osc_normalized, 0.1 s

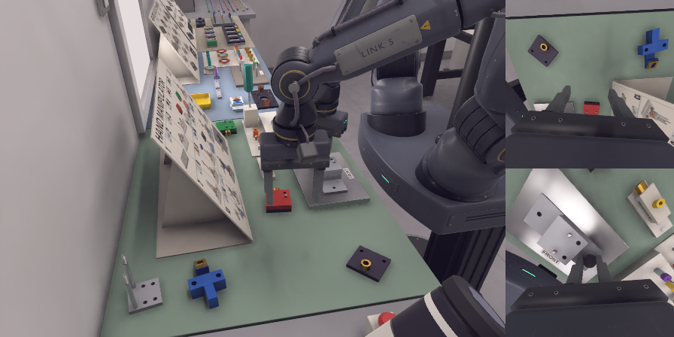R 327 -11 820, 0 0 -100, 77 -64 0, 24. L 458 244 907, 0 0 -100, 99 -12 0, 72. Base. Camera 587 753 1323, -10 -82 -56, -99 14 -4

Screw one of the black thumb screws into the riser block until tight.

[0.000, 0.000, 0.000, 0.000, 0.000, 0.000, 0.30, 0.000, 0.000, 0.000, 0.000, 0.000, 0.000, -0.31, 0.000, 0.000, 0.000]
